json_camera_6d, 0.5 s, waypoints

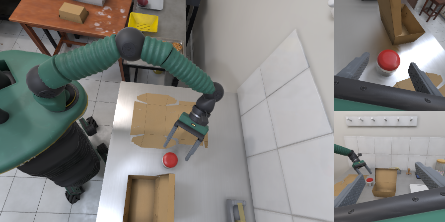R -453 231 268, 98 2 20, 11 80 -59, 110. L 39 154 681, -47 84 27, -85 -51 11, 86. Base. Camera 1679, 12 -40 -91
{"right": {"position": [-0.453, 0.231, 0.268], "rotation": [0.174, -0.601, -0.780, 0.106, 0.799, -0.592], "gripper": 0.110}, "left": {"position": [0.039, 0.154, 0.681], "rotation": [-0.228, 0.180, -0.957, -0.852, -0.512, 0.107], "gripper": 0.086}, "base": [0.000, 0.000, 0.000]}

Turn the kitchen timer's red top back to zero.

{"right": {"position": [-0.453, 0.231, 0.268], "rotation": [0.173, -0.602, -0.780, 0.106, 0.798, -0.593], "gripper": 0.110}, "left": {"position": [0.011, 0.202, 0.696], "rotation": [-0.230, 0.181, -0.956, -0.854, -0.509, 0.109], "gripper": 0.086}, "base": [0.000, 0.000, 0.000]}
